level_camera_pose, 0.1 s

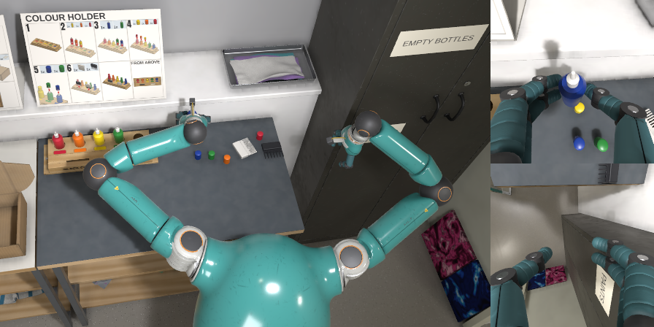R 444 1304 933, -6 97 25, -19 -25 95, 53, tips 0 -36 145, 12 34 147, -12 34 147. L -30 1389 1106, -6 65 76, 100 0 9, 27, tips 0 23 145, 12 -21 146, -12 -22 147. Base. Camera 1526, 9 83 55, 99 -11 0
R611826483494597525481475595053t500500500i500500500m500500500 L493847526494565576600500509027t500500500i500500500m500500500 B500500500

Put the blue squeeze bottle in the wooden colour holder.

Rt500501500 L482846525487565575598499518013t500490497i500507497m500510497
